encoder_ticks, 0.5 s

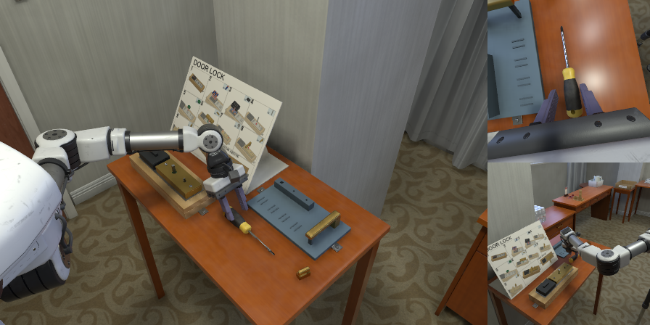R joints -49 83 97 102 77 72 59, 710 -108 48, -14 -39 -91, -95 31 1, 43. Torso joints 679. Base. Camera 79 -504 865, 65 38 -65, 48 -88 -4
1490,2990,3151,3205,2927,2864,2718,43,679,0,0,2048

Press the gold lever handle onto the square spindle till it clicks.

1661,3083,3151,3204,3060,2781,2087,43,680,0,0,2048
